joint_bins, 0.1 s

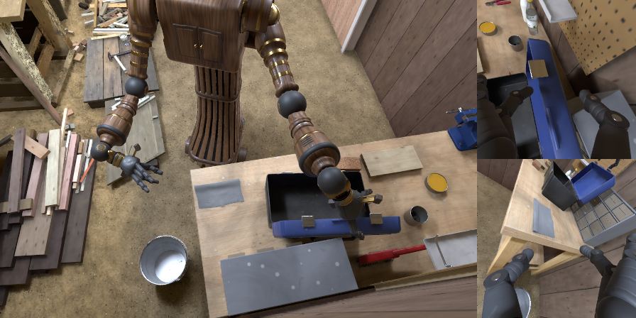R joints 30 5 69 -106 90 141, 636 -62 128, 9 94 -34, 68 19 70, 76, tips 0 -47 145, 23 103 129, 0 46 147, -23 103 129. L joints 76 27 35 -26 -86 150, 719 681 362, 14 64 -75, 99 -7 12, 75, tips 0 47 145, 23 -102 129, 0 -46 147, -23 -102 129. Torso joints 851. Camera 1064 327 1323, -44 -6 -90, -22 98 4

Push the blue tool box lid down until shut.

127 128 130 128 128 129 154 128 128 128 128 128 128 128 128 128 128 128 128 131 129 120 126 133 135 154 128 128 128 128 128 128 128 128 128 128 128 128 128
